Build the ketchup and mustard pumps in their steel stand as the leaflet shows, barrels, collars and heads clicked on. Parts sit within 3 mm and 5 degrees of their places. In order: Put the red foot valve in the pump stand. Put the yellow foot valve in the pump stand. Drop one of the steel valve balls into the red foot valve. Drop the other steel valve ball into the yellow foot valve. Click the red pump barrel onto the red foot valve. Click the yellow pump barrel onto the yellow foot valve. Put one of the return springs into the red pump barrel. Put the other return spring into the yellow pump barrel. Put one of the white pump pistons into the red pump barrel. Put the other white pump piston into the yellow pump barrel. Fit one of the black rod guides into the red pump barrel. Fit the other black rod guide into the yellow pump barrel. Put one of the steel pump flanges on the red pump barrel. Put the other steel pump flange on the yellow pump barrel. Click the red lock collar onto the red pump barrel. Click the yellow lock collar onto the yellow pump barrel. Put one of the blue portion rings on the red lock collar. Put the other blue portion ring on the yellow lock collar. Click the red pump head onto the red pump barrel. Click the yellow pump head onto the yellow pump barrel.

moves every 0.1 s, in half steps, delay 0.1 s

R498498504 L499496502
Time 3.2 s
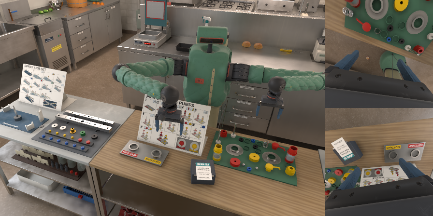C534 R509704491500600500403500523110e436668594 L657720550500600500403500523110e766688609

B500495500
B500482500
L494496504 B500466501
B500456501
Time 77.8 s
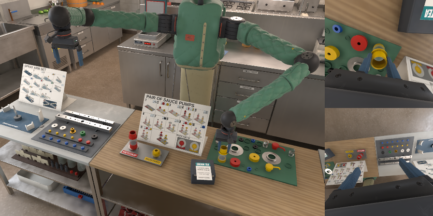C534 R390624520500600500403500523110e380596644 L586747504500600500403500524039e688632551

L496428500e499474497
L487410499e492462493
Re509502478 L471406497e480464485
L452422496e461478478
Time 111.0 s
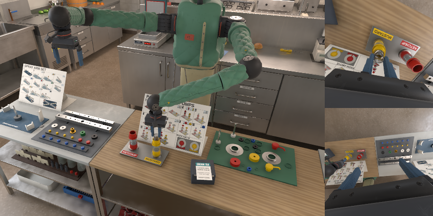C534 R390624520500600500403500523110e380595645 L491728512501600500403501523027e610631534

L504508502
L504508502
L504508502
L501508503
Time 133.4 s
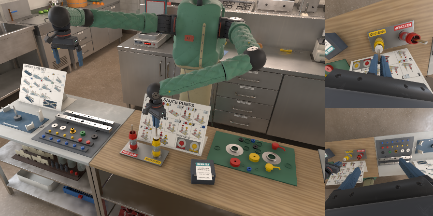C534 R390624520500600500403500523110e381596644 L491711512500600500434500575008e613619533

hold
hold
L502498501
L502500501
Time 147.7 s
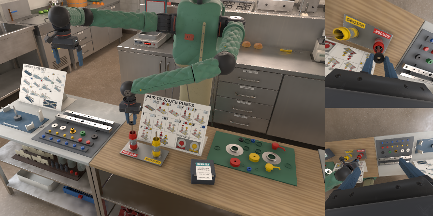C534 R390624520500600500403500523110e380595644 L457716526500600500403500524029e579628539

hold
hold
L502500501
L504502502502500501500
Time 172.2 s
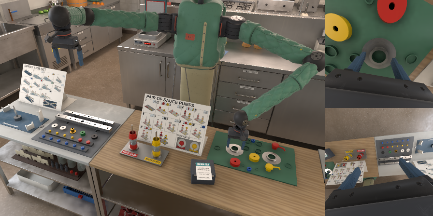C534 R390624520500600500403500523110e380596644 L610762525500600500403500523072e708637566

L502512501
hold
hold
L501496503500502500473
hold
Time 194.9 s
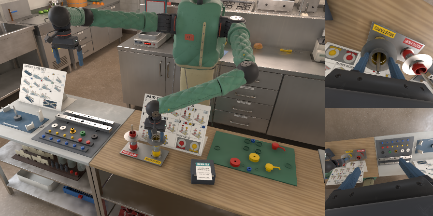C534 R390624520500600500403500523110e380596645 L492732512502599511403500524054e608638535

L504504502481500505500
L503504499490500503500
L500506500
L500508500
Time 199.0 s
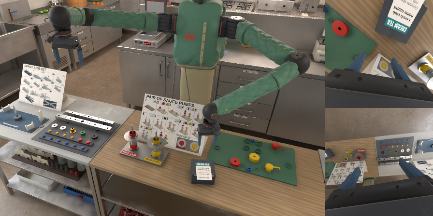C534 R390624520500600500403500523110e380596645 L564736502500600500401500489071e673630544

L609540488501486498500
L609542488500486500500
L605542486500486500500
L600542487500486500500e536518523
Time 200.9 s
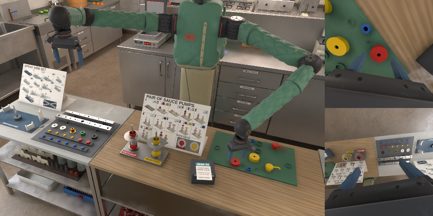C534 R390624520500600500403500523110e380596645 L603756497500600500404500472071e696637557

L501536503
L501540503
L502530501
L504518502
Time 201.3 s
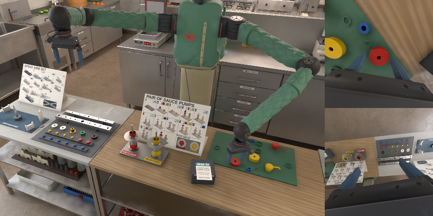C534 R390624520500600500403500523110e380596644 L603762497500600500404500472071e695640556

hold
hold
L502496501500500500473
hold
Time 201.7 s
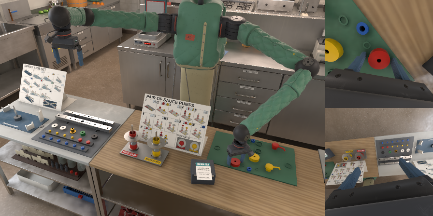C534 R390624520500600500403500523110e380596645 L603764497500600500404500472071e694641556

hold
hold
L501498503
Le484504491
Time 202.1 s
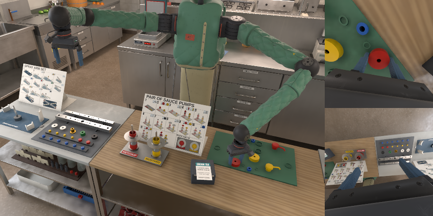C534 R390624520500600500403500523110e380596644 L603764497500600500404500472054e694641556

hold
hold
hold
L502480501
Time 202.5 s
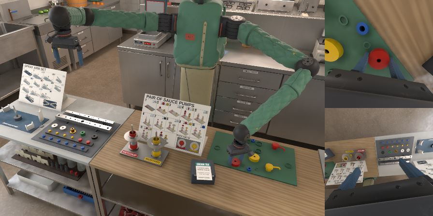C534 R390624520500600500403500523110e380596645 L603764497500600500404500472054e694641556

L501458503
L497432503e502474496
L487422506e497468492
L467428508500504500500
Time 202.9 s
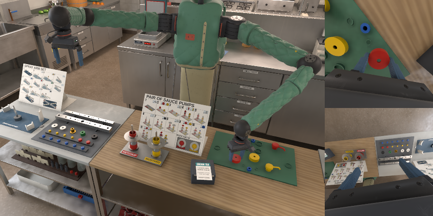C534 R390624520500600500403500523110e380596645 L603755497500600500404500472054e696637557

L450452512500506500500
L427464516500508500500
L408464519500510500500e434498460
L400462522500510500500e425492457
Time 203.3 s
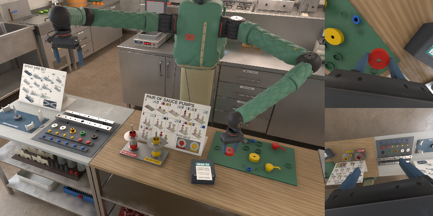C534 R390624520500600500403500523110e380596645 L590745500500600500403500476054e693633554

L398460523500510500500e420492457
L397460525500510500500e421502461
L402462523500510500500e420498463
L400462522501510503500e417496464
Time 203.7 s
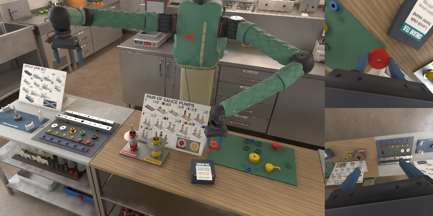C534 R390624520500600500403500523110e380596645 L569737504501600500401501484054e679631546

L396462523501512503500e408500465
L399462521500510500500e407502469
L398462523500510500500e404496470
L400462524500510500500
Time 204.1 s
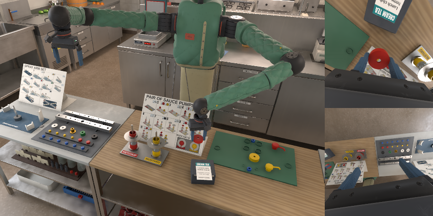C534 R390624520500600500403500523110e380595645 L547730508500600500400500491054e663628540

L400458522499512502500
L399458521499512502500e402496480
L398462523500510500500
L400462522500510500500
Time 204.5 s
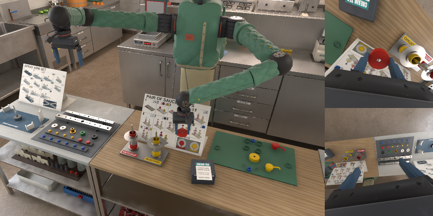C534 R390624520500600500403500523110e380596645 L525722512500600500400500499054e646626535

L400462524499510502500e396502490
L400460522499510502500e399494494
L400460522499510502500e396496497
L402462523500512500500e396504501
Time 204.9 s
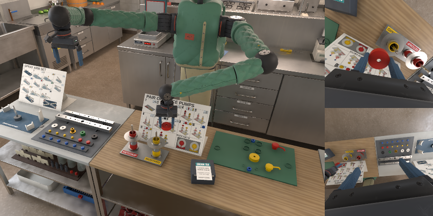C534 R390624520500600500403500523110e380595645 L503715517500600500400500507054e627623533

L399458521500512500500e390500505
L398460523498510499500e384502509
L398464523497510501500e389504513
L398468523499510502500e389510518
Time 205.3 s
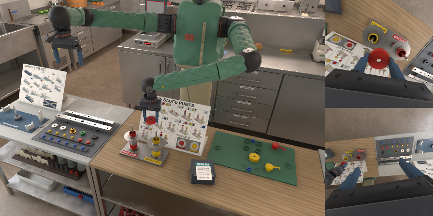C534 R390624520500600500403500523110e380596645 L482707521501600500401501514054e607621533

L402480523499510502500e390512522
L414508521499510502500e395528524
L429532516499508502500e410542526
L457560511e431558522
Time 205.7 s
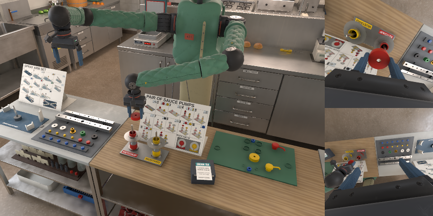C534 R390624520500600500403500523110e380595644 L461706525500600500402500522054e587621537

L479566504499502502500e454554518
L497558503e469548513
L501532503
L504514502
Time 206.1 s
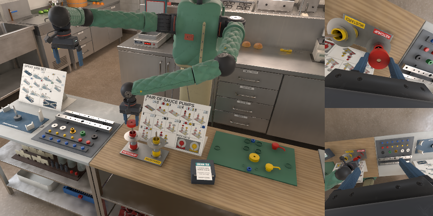C534 R390624520500600500403500523110e380596644 L456719526500600500403500523054e580629540

L504502502
hold
hold
hold
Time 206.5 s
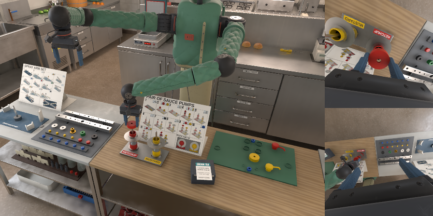C534 R390624520500600500403500523110e380596645 L457720526499600500403499523054e580631540

hold
hold
L504496502
hold
L504494502
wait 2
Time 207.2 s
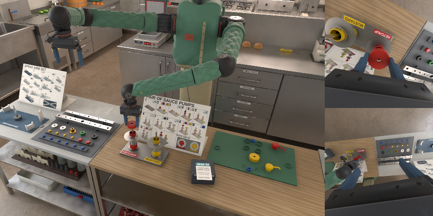C534 R390624520500600500403500523110e380596644 L457720526499600500403499523054e580631540

L504500502
L503502503
L503504503
L501506503
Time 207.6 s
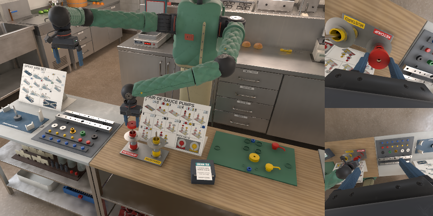C534 R390624520500600500403500523110e380596644 L457720526499600500403499523054e580631540

L502506501
L504506502
L504506502
L502508501503500499500
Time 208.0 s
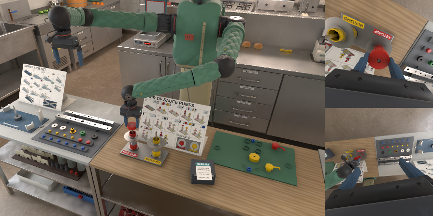C534 R390624520500600500403500523110e380596644 L457722526499600500403500523054e580632540

L502508501505500498500
L502508501507500499500
L502508501
L502506501504500500500
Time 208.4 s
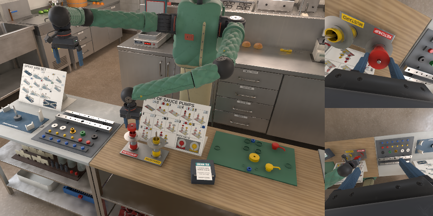C534 R390624520500600500403500523110e380596644 L457725526501600503403500523054e579635540

L502506501505500498500
L502506501507500499500
L501508503506500500500
L504508502504500500500
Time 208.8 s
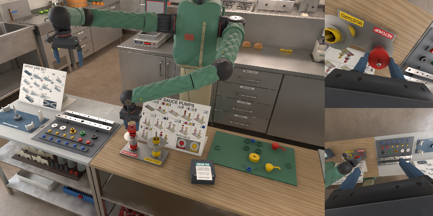C534 R390624520500600500403500523110e380596644 L457727525502600507403500523054e578637541

L504508502505500498500
L502506501505500498500
L502506501504500500500
L502506501504500500500
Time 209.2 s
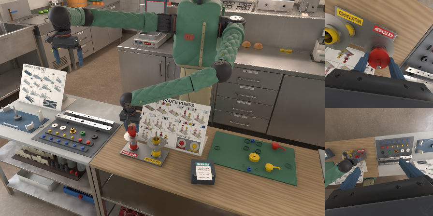C534 R390624520500600500403500523110e380596644 L457729525503599512403500523054e577640542

L502508501504500500500
L501508503
L505506504e477510510
L506502507497500501500e480504507
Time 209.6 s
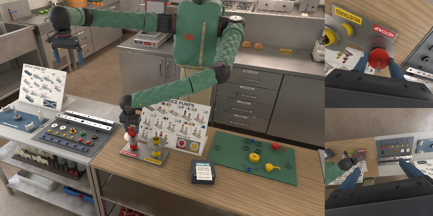C534 R390624520500600500403500523110e380596644 L456732525503599514403500523054e576642543

L504498506488500502500e487502506
L504502506478500506500
L503502503475500507500
L502504501
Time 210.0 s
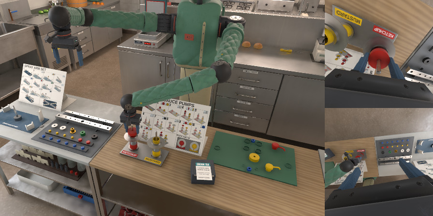C534 R390624520500600500403500523110e380596644 L457733526501600507403500523054e577640542

L500504500
L502508501
L502504501
L502500501
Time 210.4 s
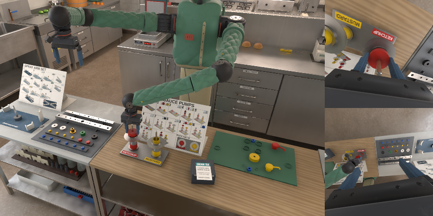C534 R390624520500600500403500523110e380596644 L457735526500600500403499523054e578640541

hold
hold
hold
L504504502
L504512502
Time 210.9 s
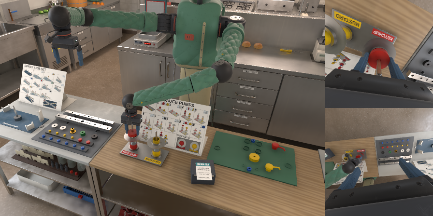C534 R390624520500600500403500523110e380596644 L457735526499600500403499523054e578640541

L504516502
L504520502e480520511
L504522502
hold
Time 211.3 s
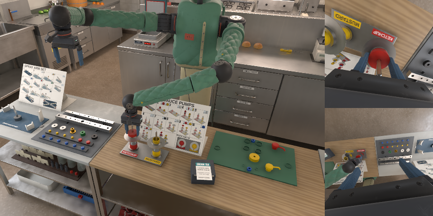C534 R390623520500600500403500523110e380596644 L457736526499600500403499523054e577640542

hold
L504518502500500500500
hold
hold
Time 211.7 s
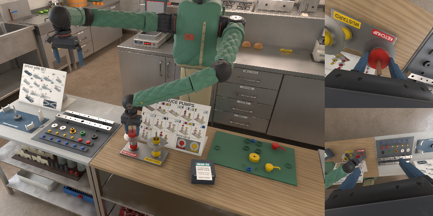C534 R390624520500600500403500523110e380596644 L457736526499600500403499523054e577640542

L506508502
L506500502
L504494502
L503490503
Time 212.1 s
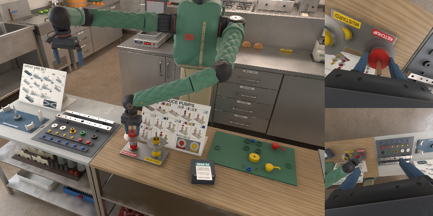C534 R390624520500600500403500523110e380596644 L457736526499600500403499523054e577640542

L503488503
hold
hold
hold
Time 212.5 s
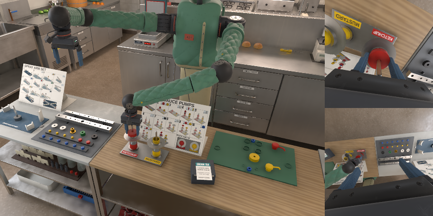C534 R390624520500600500403500523110e380596644 L457735526499600500403499523054e578640541

hold
L502500501
L501504503500500500514
L503502503
